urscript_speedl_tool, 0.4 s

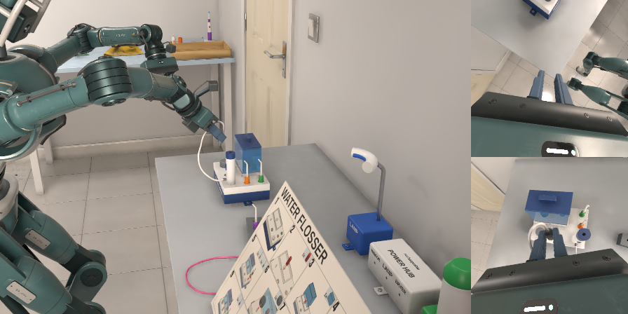R -53 526 1355, 55 76 35, 53 0 -85, 14. L -230 488 1618, 24 89 -38, -84 0 -54, 21. Base. Camera 696, -1 40 92, 100 1 0

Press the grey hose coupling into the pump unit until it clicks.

speedl(in_tool([-0.027, 0.009, 0.049, -0.47, 0.28, 0.49]), a=5) # right
rq_move(255) # right
speedl(in_tool([0.000, 0.000, 0.000, 0.00, 0.00, 0.00]), a=5) # left
rq_move(206) # left
set_base([0.000, 0.000, 0.000])
